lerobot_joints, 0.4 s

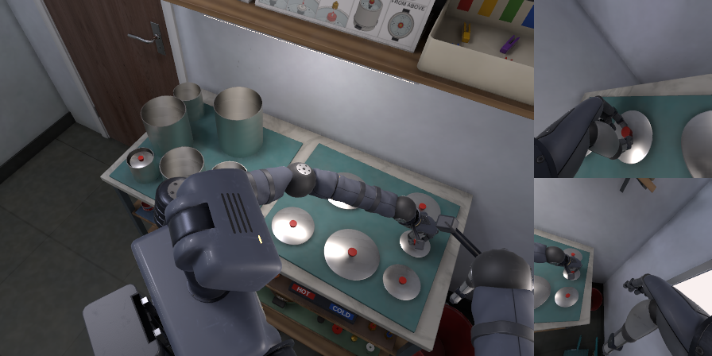R joints -12 137 33 114 110 -57 50, 487 -235 436, 0 0 -100, 100 0 0, 96, tips 15 -12 123, 21 106 124, 4 106 125, -13 107 122, -28 104 102. L joints 73 1 -92 41 62 -42 30, 711 -32 34, 0 0 -100, -93 38 0, 7, tips 15 -30 124, 16 -60 125, 6 -44 72, -10 -40 64, -21 -39 57. Torso joints 728. Base. Camera 8 -252 1113, 31 51 -80, 86 -51 1
{"right_j1.pos": -11.6, "right_j2.pos": 137.5, "right_j3.pos": 33.3, "right_j4.pos": 113.7, "right_j5.pos": 110.5, "right_j6.pos": -56.9, "right_j7.pos": 50.0, "right_grip.pos": 100, "right_thumb_x.pos": 14.9, "right_thumb_y.pos": -12.0, "right_thumb_z.pos": 123.1, "right_index_x.pos": 21.1, "right_index_y.pos": 105.6, "right_index_z.pos": 124.2, "right_middle_x.pos": 3.9, "right_middle_y.pos": 106.3, "right_middle_z.pos": 125.3, "right_ring_x.pos": -12.5, "right_ring_y.pos": 106.7, "right_ring_z.pos": 121.6, "right_little_x.pos": -28.2, "right_little_y.pos": 104.4, "right_little_z.pos": 102.2, "left_j1.pos": 72.7, "left_j2.pos": 0.5, "left_j3.pos": -92.3, "left_j4.pos": 41.2, "left_j5.pos": 62.1, "left_j6.pos": -41.6, "left_j7.pos": 30.0, "left_grip.pos": 7, "left_thumb_x.pos": 15.2, "left_thumb_y.pos": -30.2, "left_thumb_z.pos": 123.9, "left_index_x.pos": 15.6, "left_index_y.pos": -60.2, "left_index_z.pos": 125.0, "left_middle_x.pos": 6.2, "left_middle_y.pos": -44.0, "left_middle_z.pos": 72.3, "left_ring_x.pos": -10.1, "left_ring_y.pos": -39.8, "left_ring_z.pos": 63.6, "left_little_x.pos": -21.0, "left_little_y.pos": -38.9, "left_little_z.pos": 57.4, "t1.pos": 728.3, "forward.pos": 0.0, "left.pos": 0.0, "turn_left.pos": 0.0}

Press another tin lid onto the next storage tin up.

{"right_j1.pos": -11.6, "right_j2.pos": 137.7, "right_j3.pos": 33.4, "right_j4.pos": 113.6, "right_j5.pos": 110.6, "right_j6.pos": -57.0, "right_j7.pos": 50.0, "right_grip.pos": 100, "right_thumb_x.pos": 14.9, "right_thumb_y.pos": -12.0, "right_thumb_z.pos": 123.1, "right_index_x.pos": 21.1, "right_index_y.pos": 105.6, "right_index_z.pos": 124.3, "right_middle_x.pos": 3.9, "right_middle_y.pos": 106.3, "right_middle_z.pos": 125.3, "right_ring_x.pos": -12.6, "right_ring_y.pos": 106.7, "right_ring_z.pos": 121.6, "right_little_x.pos": -28.2, "right_little_y.pos": 104.3, "right_little_z.pos": 102.2, "left_j1.pos": 75.9, "left_j2.pos": 8.9, "left_j3.pos": -94.6, "left_j4.pos": 56.0, "left_j5.pos": 58.3, "left_j6.pos": -45.6, "left_j7.pos": 40.5, "left_grip.pos": 0, "left_thumb_x.pos": 17.3, "left_thumb_y.pos": -49.2, "left_thumb_z.pos": 118.1, "left_index_x.pos": 18.5, "left_index_y.pos": -42.8, "left_index_z.pos": 118.6, "left_middle_x.pos": 6.3, "left_middle_y.pos": -44.1, "left_middle_z.pos": 67.9, "left_ring_x.pos": -10.0, "left_ring_y.pos": -39.7, "left_ring_z.pos": 59.2, "left_little_x.pos": -20.0, "left_little_y.pos": -38.9, "left_little_z.pos": 54.4, "t1.pos": 727.8, "forward.pos": 0.0, "left.pos": 0.0, "turn_left.pos": 0.0}
